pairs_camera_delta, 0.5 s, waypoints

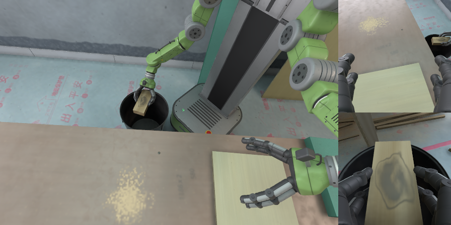R -160 -69 1119, -28 93 24, -95 -31 8, 63, tips 18 -42 146, 18 38 146, -18 38 146, -18 -42 146. L 199 144 448, -78 18 60, 25 -78 57, 126, tips 18 74 147, 18 -74 147, -18 -74 147, -18 74 147. Camera 1404, 9 -50 -86

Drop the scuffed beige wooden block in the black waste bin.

R: position x=+1 y=-3 z=-7 grip=+6 thumb thumb_x=+0 thumb_y=-3 thumb_z=+0 index index_x=+0 index_y=+3 index_z=+1 middle middle_x=+0 middle_y=+3 middle_z=+1 ring ring_x=+0 ring_y=-2 ring_z=+0 | L: position x=+0 y=+0 z=+0 rotation rx=-0.1 ry=+0.0 rz=+0.0
